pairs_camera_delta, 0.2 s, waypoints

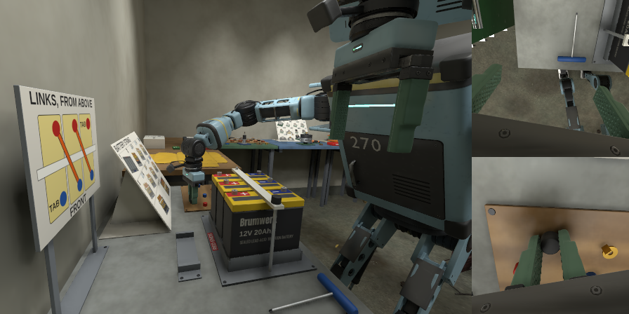R -170 169 873, -4 98 19, -54 -18 82, 21. L 168 -28 292, -4 98 19, -11 -19 98, 110. Base. Camera 352, 5 -98 -19

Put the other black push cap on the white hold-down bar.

R: position x=+1 y=-3 z=-1 grip=-21 | L: position x=+0 y=+0 z=+0 | base forward=+0 left=+0 turn_left=+0.0
